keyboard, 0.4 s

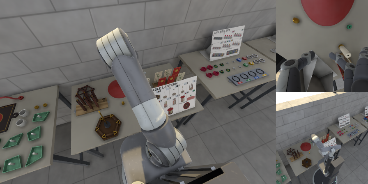R -5 741 623, 15 99 -1, 33 -4 94, 45, tips 0 -35 176, 30 122 159, 0 33 178, -30 123 159. Base. Camera 1680, 0 81 58, 100 0 0

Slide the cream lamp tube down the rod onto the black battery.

> d70 f3 w80 i1 q8 j5 ring 0 -2 1
